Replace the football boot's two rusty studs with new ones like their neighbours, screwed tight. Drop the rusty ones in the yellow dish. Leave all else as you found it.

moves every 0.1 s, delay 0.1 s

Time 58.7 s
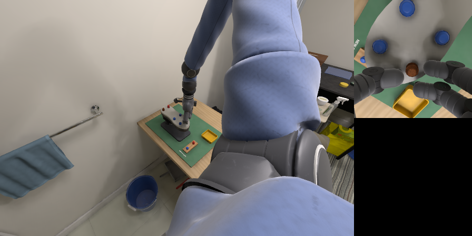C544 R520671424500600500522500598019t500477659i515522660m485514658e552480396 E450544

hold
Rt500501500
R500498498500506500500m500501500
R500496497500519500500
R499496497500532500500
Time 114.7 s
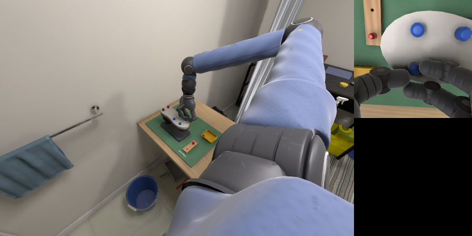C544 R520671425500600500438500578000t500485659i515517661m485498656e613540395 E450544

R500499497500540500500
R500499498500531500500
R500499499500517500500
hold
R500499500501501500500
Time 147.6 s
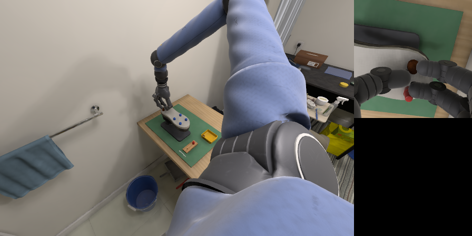C544 R481669449500600500420500559001t500486659i515513660m485505657e557511410 E450544

R496498500500450500500
R496499499500449500500
R496499499500449500500
R496499498500449500500e472486496
R497499497501448500500t500510495i500489495m500499500
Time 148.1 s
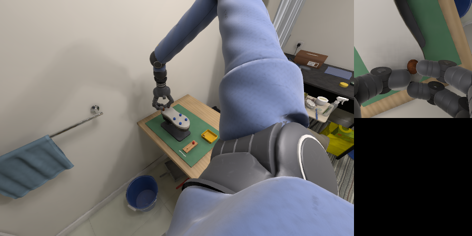C544 R479669450500600500405500468000t500486659i515513661m485503657e546502408 E450544

R497499497501448500500
R497499496500448500500
R498499496500447500500e468489494
R498500495500446500500
R499500495501445500500
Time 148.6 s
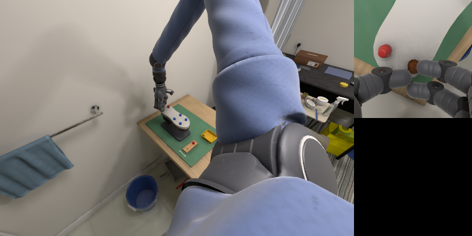C544 R478669449500600500475500403000t500487659i515514661m485503657e531493404 E450544

R500500495501446500500
R501500495500448500500e467494492
R501500496500450499500e473497494
R502500496500451499500e487502499
R503500497500452500500e497504502
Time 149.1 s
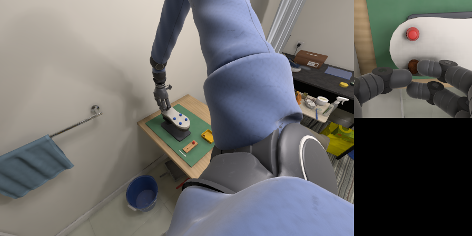C544 R479668447500600500568500427000t500487659i515514661m485503657e516486398 E450544

R503500497500453501500e500505503
R504500498500452500500e501505503
R504500499500452500500e501506503
R503500499500453500500e501506503
R503500500500453500500e500506504
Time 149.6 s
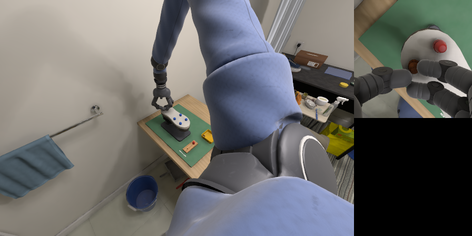C544 R480668446500600500600500509000t500487659i515514661m485503657e515485398 E450544

R503500501500453500500e500506504
R503500502500452500500e500507504
R502500502500452500500e500508504
R502500502500457500500e507509506
R501500502501464500500e518512509
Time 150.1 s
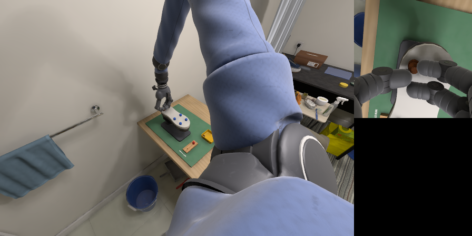C544 R482669447500600500554500584000t500487659i515514661m485503657e516485398 E450544

R501500502501476500500e518512509
R500500501500490500500
hold
hold
Rt500507496i500491496
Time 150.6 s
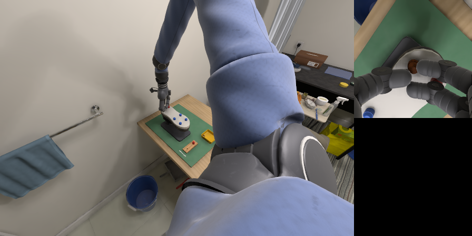C544 R482668448500600500519500598000t500487659i515514661m485503657e521487400 E450544

Rt500502499i500497499
Rt500499500i500501500m500501500
Rt500498500i500503500m500503500
Rt500496500i500505500m500504500
Rt500496500i500505500m500506501
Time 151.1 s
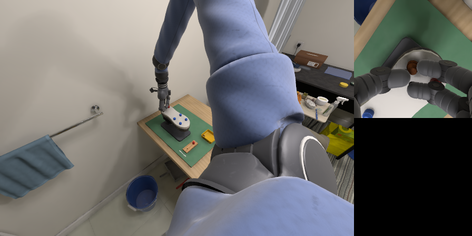C544 R482669448500600500519500598001t500485660i515514661m485503657e521487400 E450544

Rt500494499i500504499m500512502
Rt500497499i500502499m500511502
Rm500508502
Rm500504502
Ri500499500m500502501
